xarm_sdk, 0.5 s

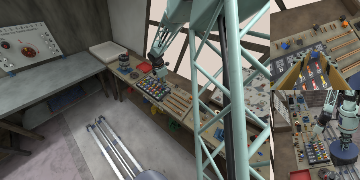R 678 534 89, 35 -20 -92, -51 -86 -1, 42. Base. Camera 35 266 711, 47 48 -74, 71 -70 0
arm.set_servo_cartesian([677.8, 534.3, 89.0, -179.5, -23.7, -30.6])
arm.set_gripper_position(201)
base.move(0.0, 0.0, 0.0)

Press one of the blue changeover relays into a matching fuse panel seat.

arm.set_servo_cartesian([677.3, 535.4, 83.1, -180.0, -24.8, -30.5])
base.move(-0.1, -0.1, 0.0)
